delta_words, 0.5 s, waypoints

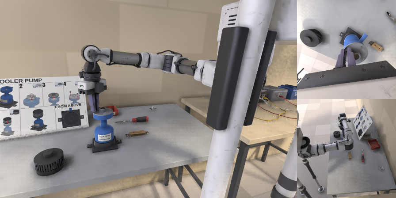R -221 256 647, 0 100 0, 47 0 88, 8. Base. Camera 441, 1 31 95, 100 -4 0

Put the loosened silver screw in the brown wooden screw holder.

R up 3 ccw 39 close 3 B500500500
